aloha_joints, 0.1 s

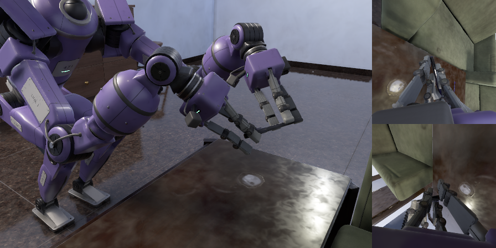R joints 91 26 1 93 -148 84 117, 881 -41 177, 65 43 -63, -75 19 -64, 8. L joints 101 33 -8 80 38 -79 68, 930 37 210, 65 -40 -65, 34 -61 72, 9. Torso joints 21. Camera 1131 -625 463, -55 74 -38, 81 59 0
[1.770, 0.581, -0.142, 1.397, 0.672, -1.374, 1.182, 0.07, 1.594, 0.458, 0.024, 1.617, -2.576, 1.467, 2.047, 0.06, 0.021]

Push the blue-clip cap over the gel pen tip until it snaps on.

[1.770, 0.581, -0.142, 1.396, 0.663, -1.369, 1.187, 0.00, 1.594, 0.458, 0.024, 1.617, -2.576, 1.467, 2.047, 0.00, 0.021]
